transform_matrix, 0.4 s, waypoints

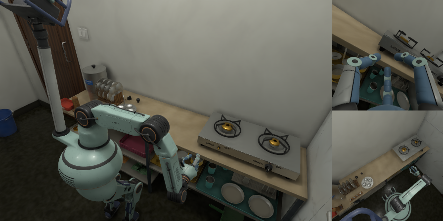R 203 -500 60, 100 6 -1, 6 -100 4, 35, tips 0 -26 147, 22 13 146, -22 13 147. Base. Camera -521 -721 917, 71 40 -58, 50 -86 1
matrix: 0.003 0.062 0.998 0.203 0.042 -0.997 0.062 -0.500 0.999 0.042 -0.006 0.060; gripper: 0.035; thumb: 0.000 -0.026 0.147; index: 0.022 0.013 0.146; middle: -0.022 0.013 0.147
base: 0.000 0.000 0.000

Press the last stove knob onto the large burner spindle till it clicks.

matrix: 0.106 0.437 0.893 0.259 0.102 -0.898 0.427 -0.376 0.989 0.045 -0.140 0.090; thumb: 0.000 -0.025 0.147; index: 0.021 0.012 0.146
